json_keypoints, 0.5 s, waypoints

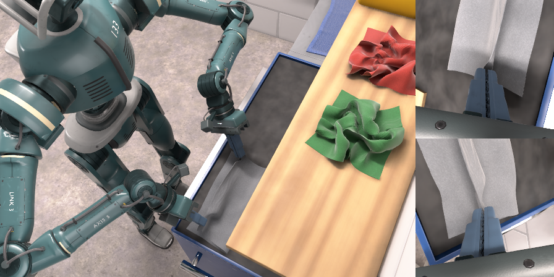R 456 -182 438, 54 16 -83, 84 1 55, 2. L 454 37 437, 51 -34 -79, -84 1 -55, 2. Base. Camera 736 -403 1417, -34 39 -86, 86 49 -12
{"right": {"points": [391.6, -201.5, 537.8, 447.1, -182.5, 432.5, 465.5, -182.3, 444.5]}, "left": {"points": [392.1, 77.4, 531.6, 444.8, 37.0, 431.0, 462.8, 36.8, 442.9]}, "base": [0.0, 0.0, 0.000]}

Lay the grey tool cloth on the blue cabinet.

{"right": {"points": [372.5, -201.4, 519.1, 428.6, -182.6, 414.2, 446.3, -182.4, 425.9]}, "left": {"points": [371.7, 77.9, 512.9, 424.1, 37.6, 412.2, 442.6, 37.4, 424.3]}, "base": [-0.4, 0.0, 0.000]}
